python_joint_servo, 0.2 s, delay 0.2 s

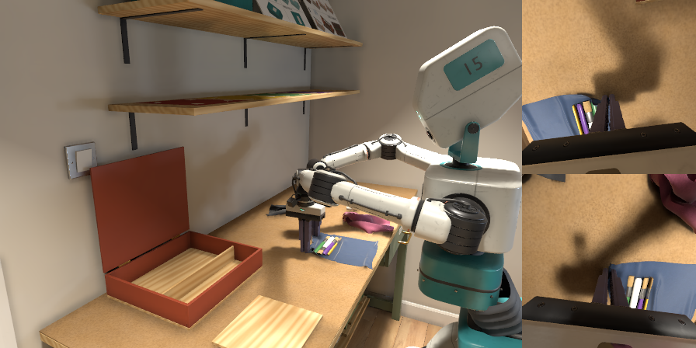R joints 104 27 -114 77 107 -77 -45, 543 -170 13, -1 0 -100, -100 -1 1, 6. L joints 99 0 -107 62 107 -80 -30, 520 -20 13, -2 0 -100, 100 2 -2, 5. Torso joints 256. Base. Camera 30 1109 596, 49 -83 -25, -86 -51 -1
right.servo_j([1.807, 0.467, -1.988, 1.343, 1.862, -1.338, -0.787])
right.gripper.move(0.006)
left.servo_j([1.726, 0.006, -1.874, 1.087, 1.873, -1.389, -0.528])
left.gripper.move(0.005)
torso.move(0.256)
base.move(0.000, 0.000, 0.000)

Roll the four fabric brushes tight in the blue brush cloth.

right.servo_j([1.803, 0.471, -1.989, 1.349, 1.866, -1.343, -0.786])
right.gripper.move(0.001)
left.servo_j([1.720, 0.009, -1.875, 1.096, 1.875, -1.391, -0.524])
left.gripper.move(0.000)
